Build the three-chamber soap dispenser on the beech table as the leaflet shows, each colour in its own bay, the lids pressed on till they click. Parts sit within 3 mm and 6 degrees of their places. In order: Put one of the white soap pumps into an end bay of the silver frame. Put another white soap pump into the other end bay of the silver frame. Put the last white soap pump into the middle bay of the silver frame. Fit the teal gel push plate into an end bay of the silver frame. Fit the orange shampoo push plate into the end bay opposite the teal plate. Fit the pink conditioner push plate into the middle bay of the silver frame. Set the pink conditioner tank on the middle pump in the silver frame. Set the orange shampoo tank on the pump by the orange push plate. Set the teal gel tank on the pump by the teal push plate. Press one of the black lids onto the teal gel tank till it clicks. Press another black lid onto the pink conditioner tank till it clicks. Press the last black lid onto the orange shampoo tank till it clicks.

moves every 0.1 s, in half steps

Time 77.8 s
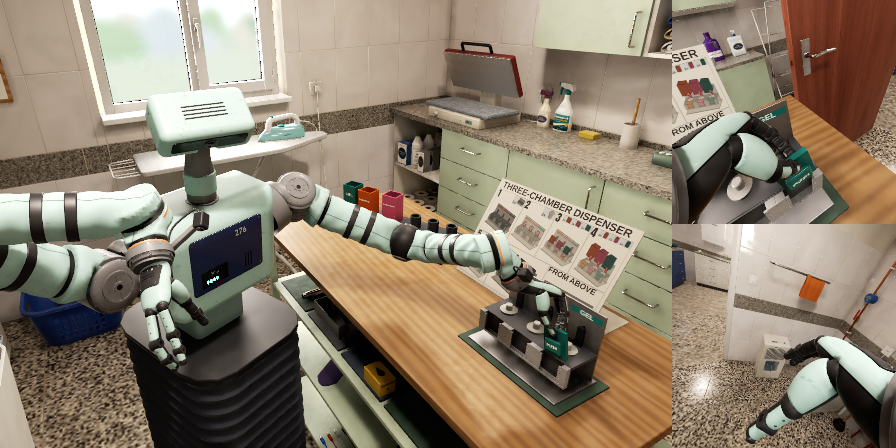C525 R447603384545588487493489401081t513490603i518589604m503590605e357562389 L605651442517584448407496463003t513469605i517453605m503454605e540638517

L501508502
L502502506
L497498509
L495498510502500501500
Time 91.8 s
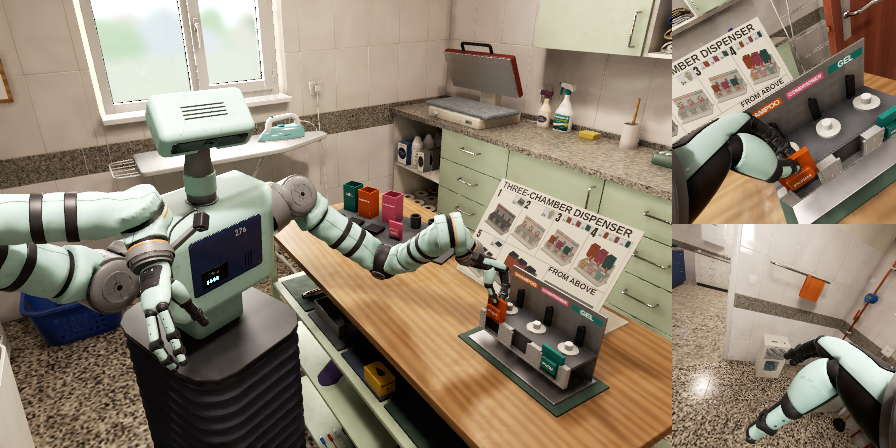C525 R447603383545588487493489401081t513490603i518589604m503590605e358562390 L588655477514594469410499455003t513469605i517454605m504454605e528659530

hold
hold
hold
L498514501
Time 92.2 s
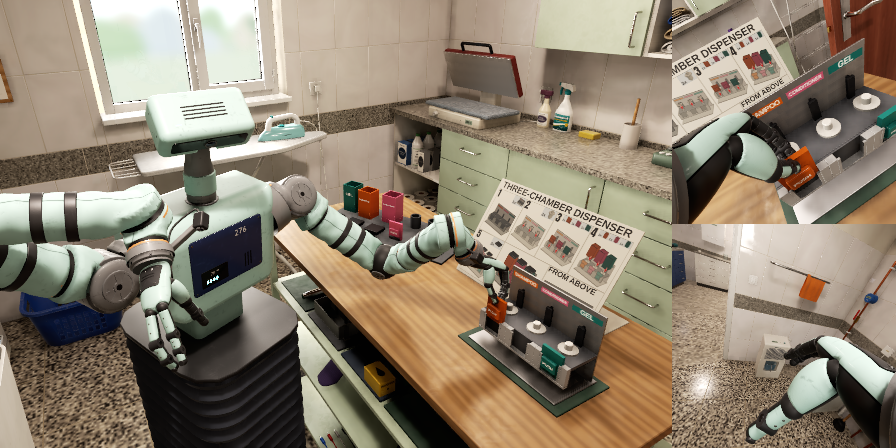C525 R447603383545588487493489401081t513490603i518589604m503590605e358562390 L588655477514594469410499456003t513469605i517454605m504454605e528659530

L498532501
L499536502
L499532502
L499518502
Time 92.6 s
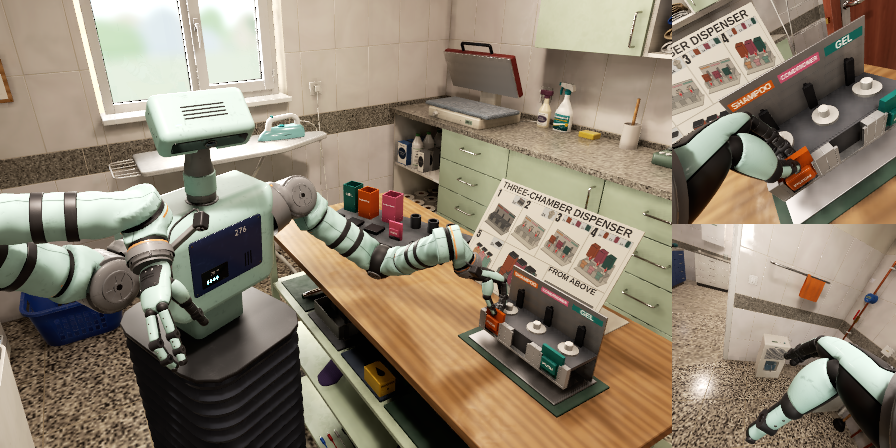C525 R447603384545588487493489401081t513490603i518589604m503590605e358562390 L588662477514594469410499456003t513469605i517454605m504454605e526661533

hold
hold
hold
Lt498506500i500496500m500496500
Lt499504499i499496500
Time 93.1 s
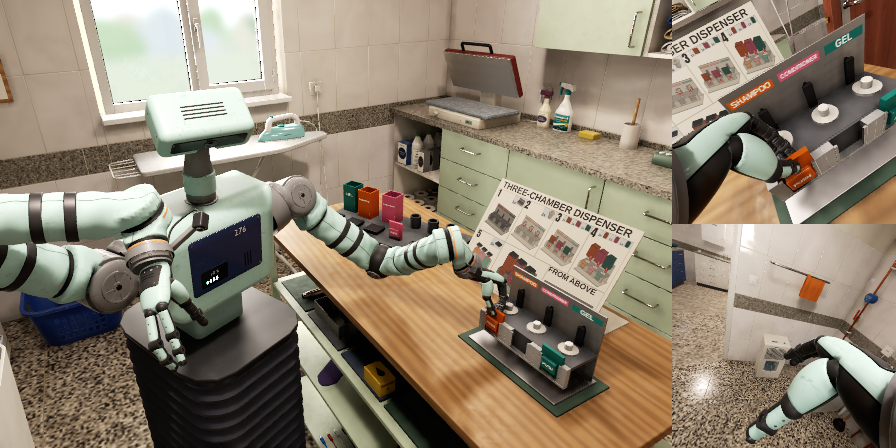C525 R447603383545588487493489401081t513490603i518589604m503590605e358562390 L588663477514594469410499456004t513470605i517453605m504453605e526661534

Lt500503499m501496500
L498498501t499506500i499496500m500496500
Lt499504500i500496500m500496499
Li501496500m500496499
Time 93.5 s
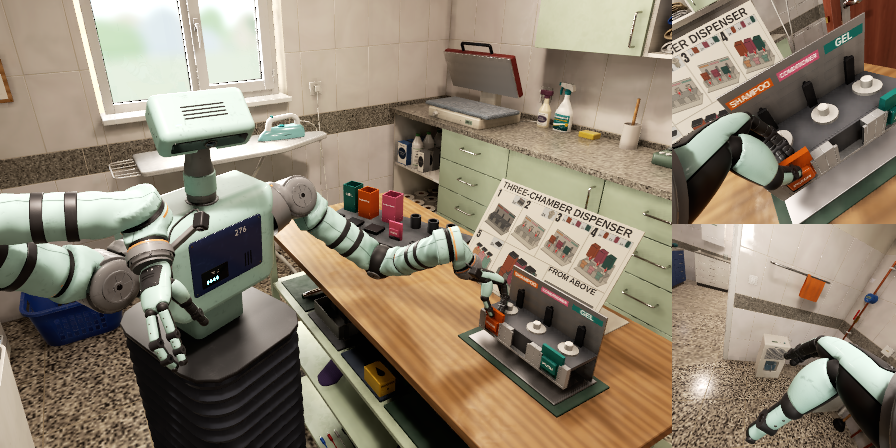C525 R447603383545588487493489401081t513490603i518589604m503590605e358562390 L588663477514594469410499455015t512476604i516448605m505448605e526661534

Lm500495500
Li501499500m499498501
Lt500499500
Lm499501501
Lm499502501
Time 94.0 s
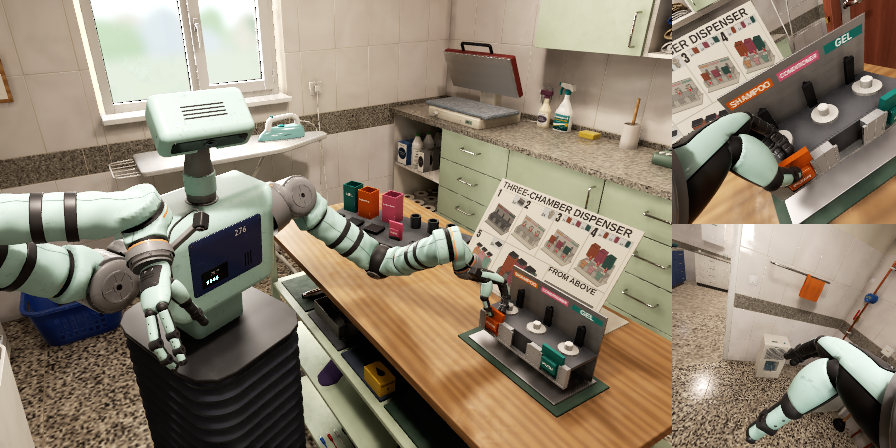C525 R447603383545588487493489401081t513490603i518589604m503590605e358562390 L588663477514594469410499455017t511475604i518446605m504446605e526661534

hold
L497494505t501503500i500497500m500497500
L494476514t501505500i500495500m500493499e503496503
L490458530500498500500e503496503
L479468567502494501500t501503500m500497500e488510522
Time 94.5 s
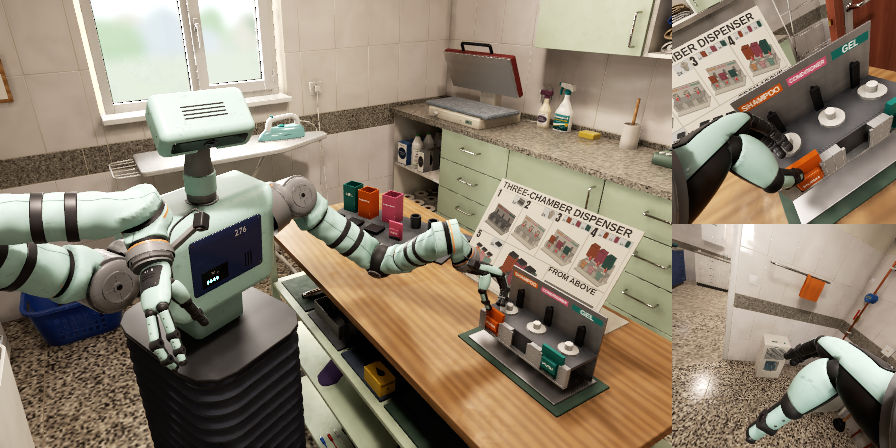C525 R447603383545588487493489401081t513490603i518589604m503590605e358562390 L587659480514594469411499455026t512479604i518442605m503441605e526660534

L468488600503490503500e469522549
L464498615503490503500e460524560
L465500617505490503500
L467500617505490503500
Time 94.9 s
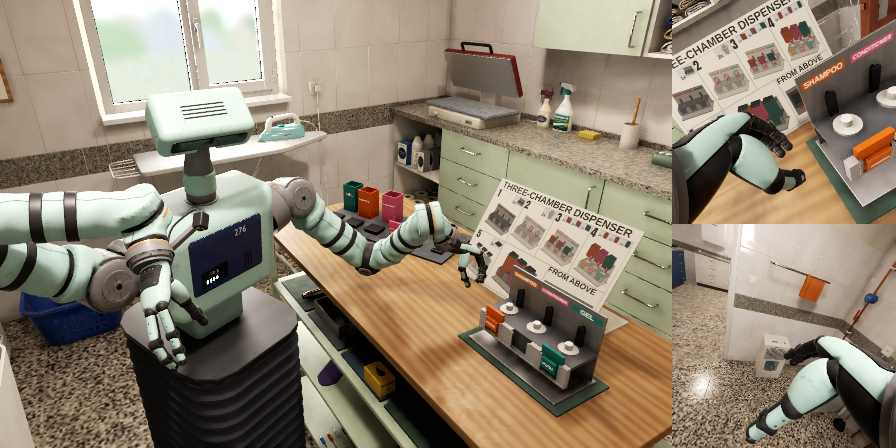C525 R447603384545588487493489401081t513490603i518589604m503590605e358562389 L580658503515595472414498449027t513480604i518441605m503440605e518665547

L464500615505490503500
L464500615505490503500e452502577
L465500617506490505500e449472614
L464500615506490505500e442464612
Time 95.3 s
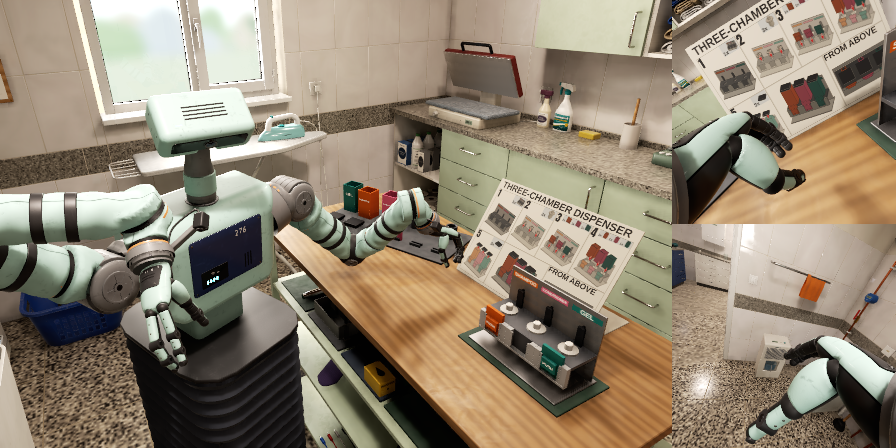C525 R447603383545588487493489401081t513490603i518589604m503590605e358562389 L573658526515596475417498444027t513480604i518441605m503440605e506665566

L464500615505490503500
L464500615505490503500
L464498614505490503500
L464500614505488503500e435504526
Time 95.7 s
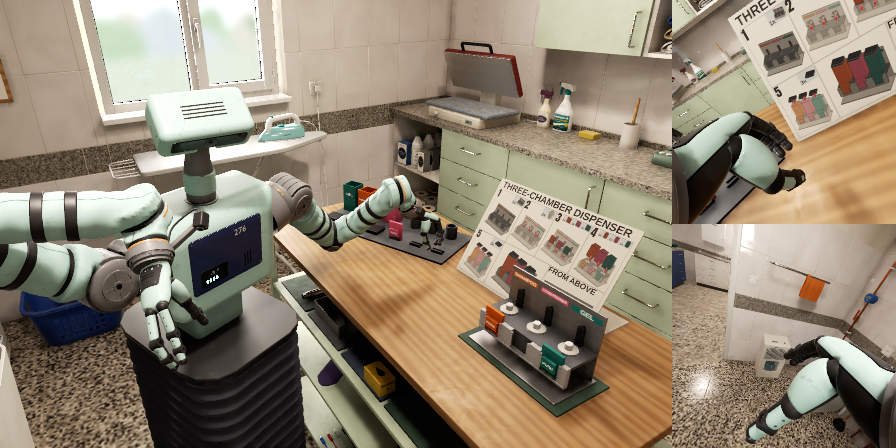C525 R447603384545588487493489401081t513490603i518589604m503590605e358562389 L565658551515597479422498438027t513480604i518441605m503440605e491663579

L465500613505488503500e439506519
L465500613505490503500e444502515
L464500615505490503500e450500513
L464500615505490503500e455498512
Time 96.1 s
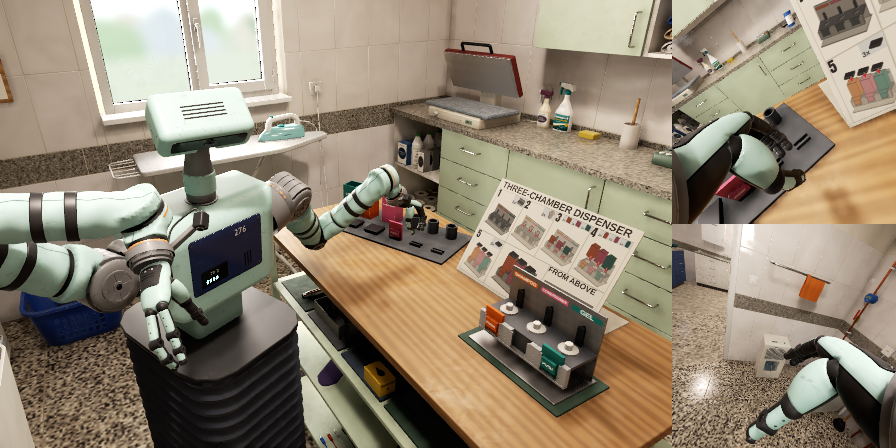C525 R447603384545588487493489401081t513490603i518589604m503590605e358562389 L557659580515597483428499431027t513480604i518441605m503440605e478664583

L465500613505490503500e461496510
L465500613505488503500e467494508
L464500609505490503500e474492510
L470500593505492503500e481494508
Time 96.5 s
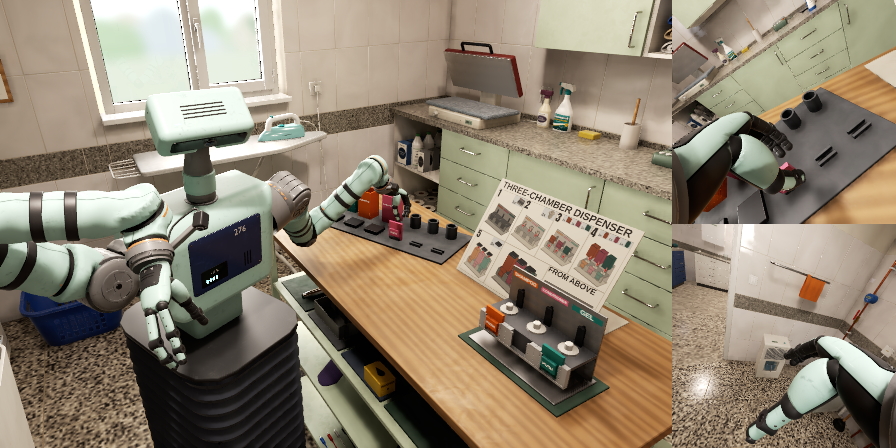C525 R447603384545588487493489401081t513490603i518589604m503590605e358562390 L549659605514598486433499426027t513480604i518441605m503440605e470662585

L479500569505492503500
L488500537
hold
hold
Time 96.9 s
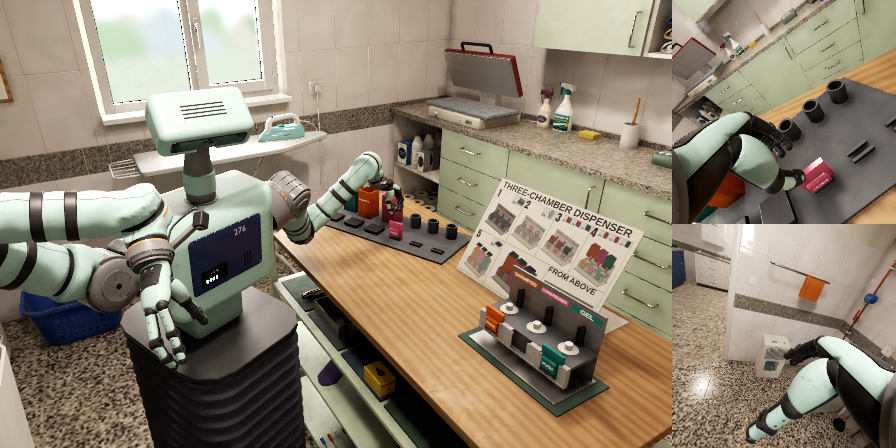C525 R447603384545588487493489401081t513490603i518589604m503590605e358562390 L546659615513598488435500424027t513480604i518441605m503440605e469661586

hold
hold
hold
L501498498
hold
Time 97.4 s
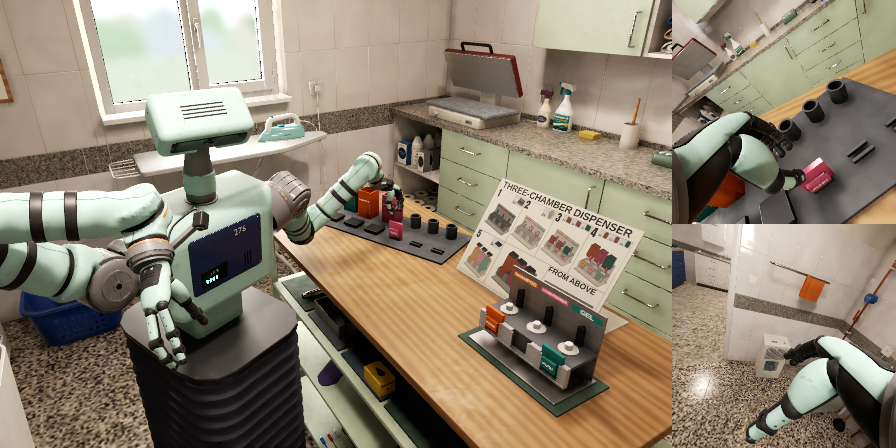C525 R447603384545588487493489401081t513490603i518589604m503590605e358562390 L546659615513598489435500424027t513480604i518441605m503440605e469661586

hold
hold
L499520498
L501542498
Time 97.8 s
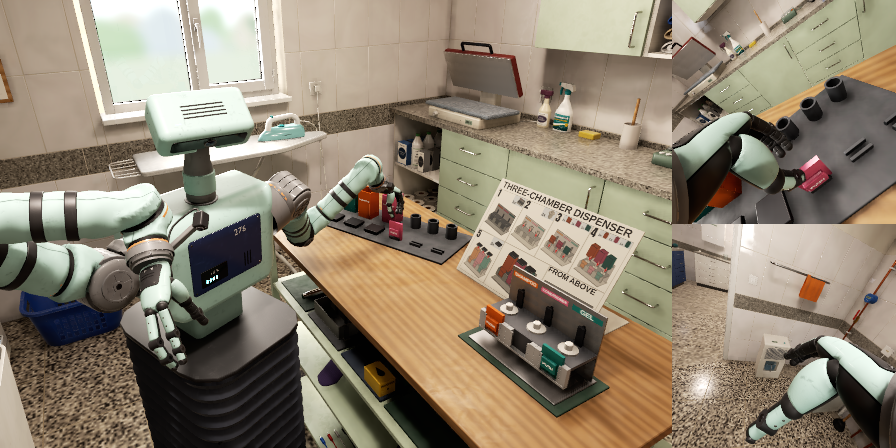C525 R447603384545588487493489401081t513490603i518589604m503590605e358562390 L547663614513599489435500424027t513480604i518441605m503440605e469662585

L503546497
L503542495
L501524496500498500500
L499506498
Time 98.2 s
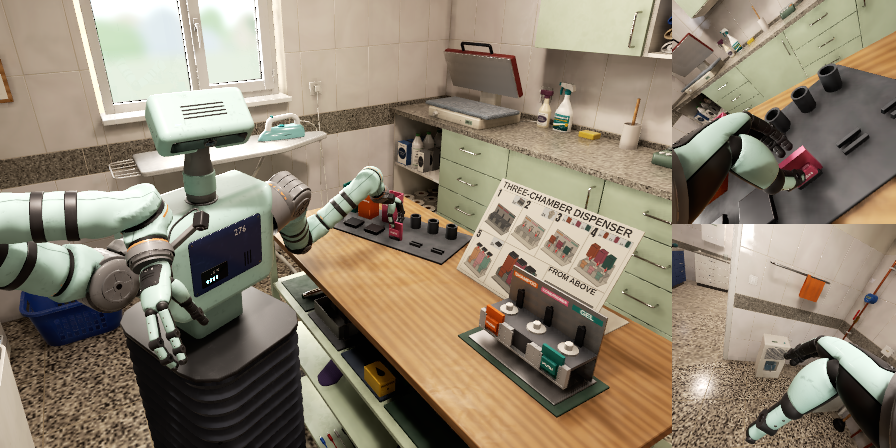C525 R447603384545588487493489401081t513490603i518589604m503590605e358562390 L547671614513599489436500423027t513480604i518441605m503440605e467666581

hold
hold
Lt501494500i500504500m500505500
Lt500495501i501504501m500504501
Lt500495501m500504501
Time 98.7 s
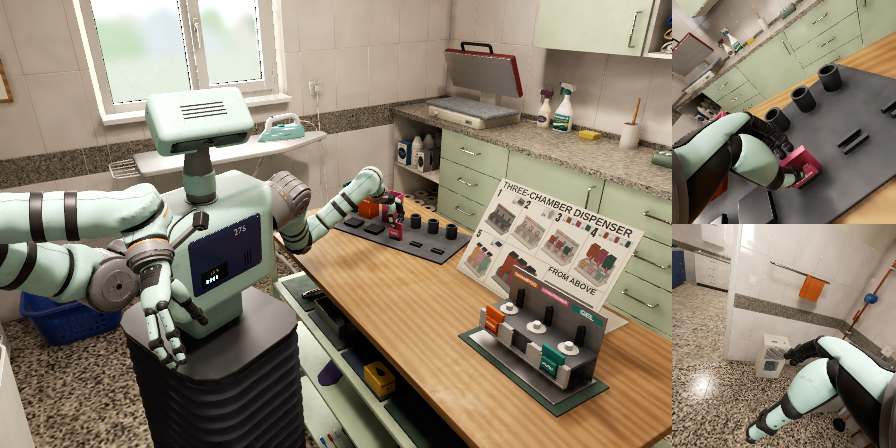C525 R447603384545588487493489401081t513490603i518589604m503590605e358562390 L547671614513598489436500423020t513476605i518444606m503444606e467667581

Lt500493500i500504500m500504500
Lt501492499i500504500m500505500
Li500504500m500505500
Lt500497500i500504500m500505500
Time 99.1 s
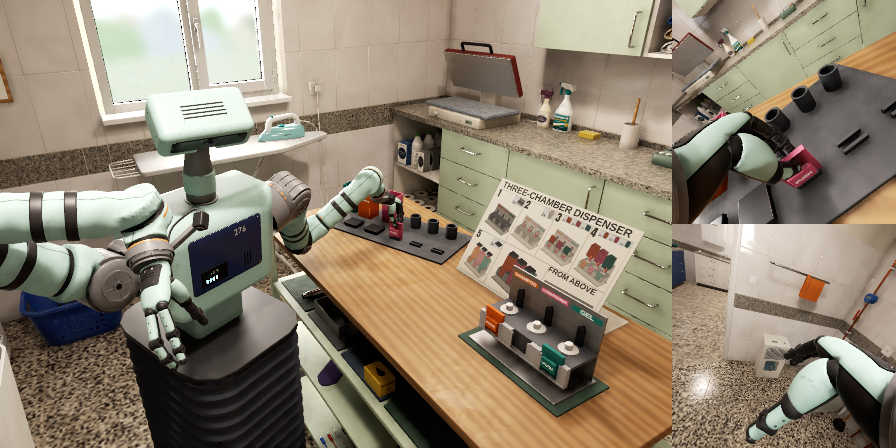C525 R447603384545588487493489401081t513490603i518589604m503590605e358562390 L547671614513598489436500423008t514469604i518448606m503449606e467667581

Li500504499m500505499
Li499505499
Lt500498500m500504499
Lt499497499m500505498
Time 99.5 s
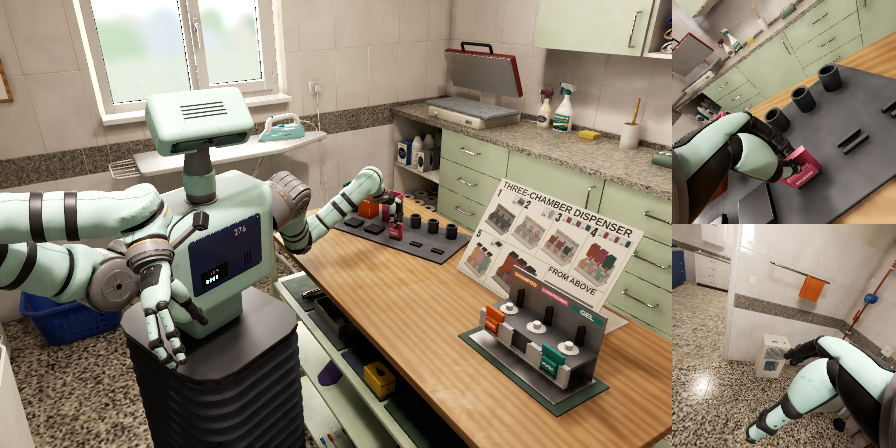C525 R447603384545588487493489401081t513490603i518589604m503590605e358562390 L547671614513598489436500423005t514470605i518452605m503453606e467667581

Lt499495499i500503500m501505498
L500492500t499495498i500503500m501505497
L498470501t499494498i500504499
L500448494
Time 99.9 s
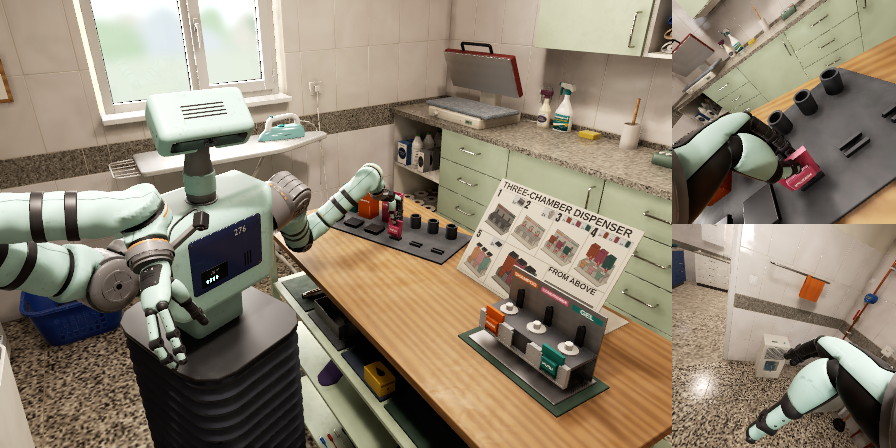C525 R447603384545588487493489401081t513490603i518589604m503590605e358562390 L547668614513598489436500423003t513470605i518453606m504454605e468665582

L511448461499504498500
L522460427499506498500e528496502
L529470403498508499500e534502496
L535478389495508497500e538500495
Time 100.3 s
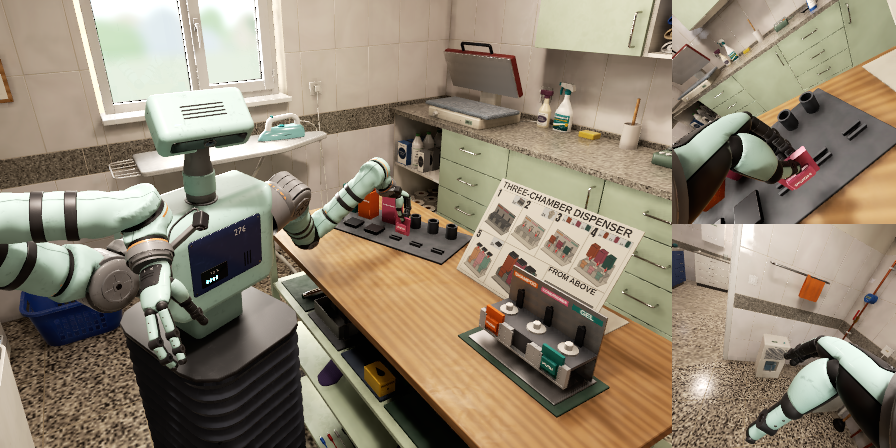C525 R446603384545588487493489401081t513490603i518589604m503590605e358562390 L553659597514598487433500426003t513470605i518454606m504454605e473664583

L536480386495508497500e543496497
L535480387495510497500e548490498
L535480387495510497500e554486498
L535480387495508497500e561478500
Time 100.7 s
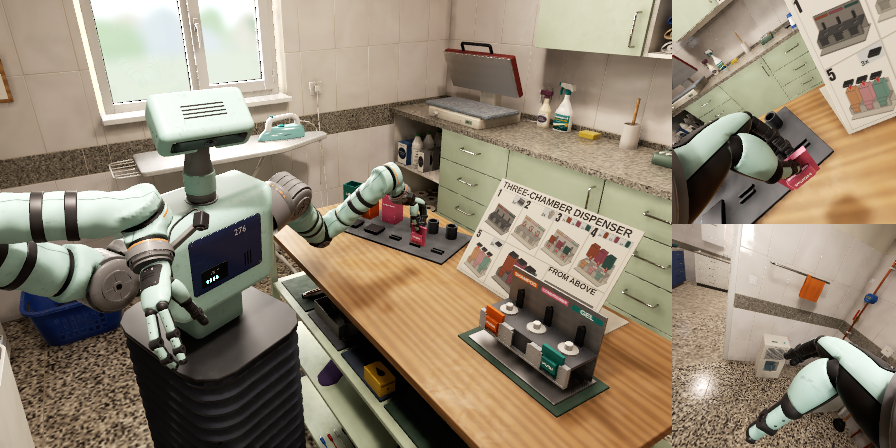C525 R447603384545588487493489401081t513490603i518589604m503590605e358562390 L561655572515597484428500430003t513470605i518454606m504454605e483662583

L535478387495508497500e562454519
L534478385495510497500e565440522
L534480385495510497500e576446504
L535478387495510497500e583438498
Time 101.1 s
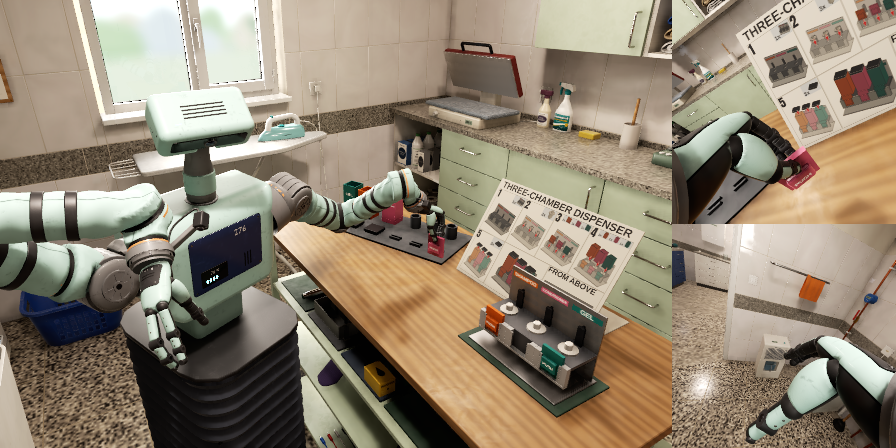C525 R447603384545588487493489401081t513490603i518589604m503590605e358562390 L569651546516597481424500435003t513470605i518454606m504454605e499651586

L534478385495510497500e586426493
L534480385495510497500e586434474
L533480388493508498500e584452453
L533478388493508498500e580464440
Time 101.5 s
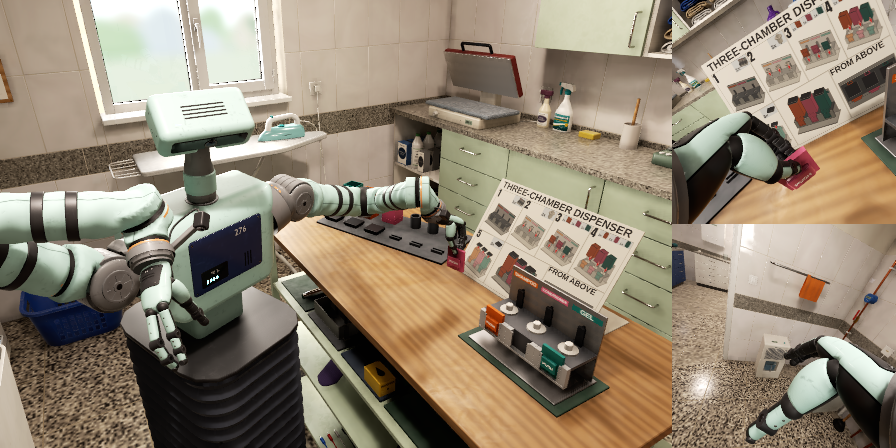C525 R447603384545588487493489401081t513490603i518589604m503590605e358562390 L577648521516596478420499440003t513470605i518454606m504454605e518636580

L533476388494510495500e574476427
L533476388494510495500e567490417
L533478388493510498500e561504404
L534478385493510498500e552510396
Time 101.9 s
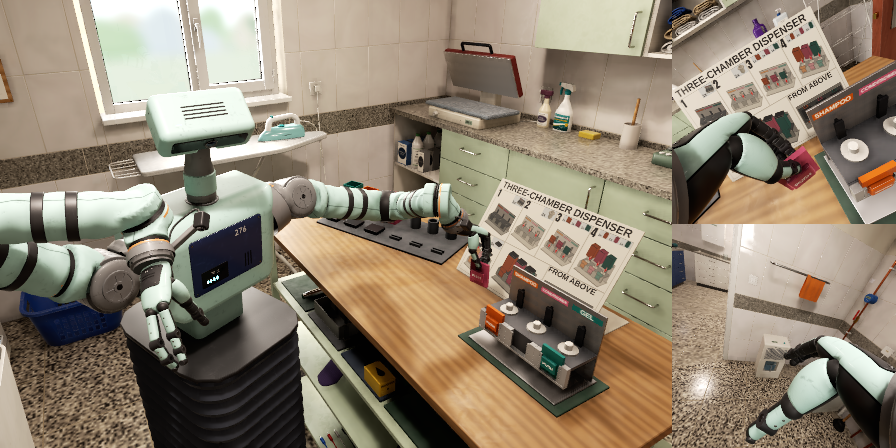C525 R447603384545588487493489401081t513490603i518589604m503590605e358562390 L585644496515595474416499445003t513470605i518454606m504454605e533633562

L534478385494510495500e542512391
L532476386494510495500e533510390
L530478386494510495500
L531482388494510495500
